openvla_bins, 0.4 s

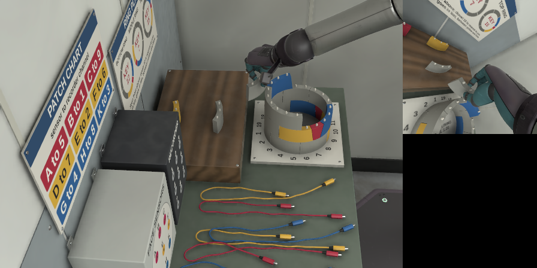R 158 -147 1414, 11 51 85, -75 -52 41, 4, tips 15 33 124, 16 59 125, 7 45 63, -10 42 56, -22 42 51. Base. Camera 1064, -7 -70 -71

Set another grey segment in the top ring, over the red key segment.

194 143 99 131 159 159 0 128 128 128 128 128 128 128 128 128 128 128 128 128 128 128 128 128 128
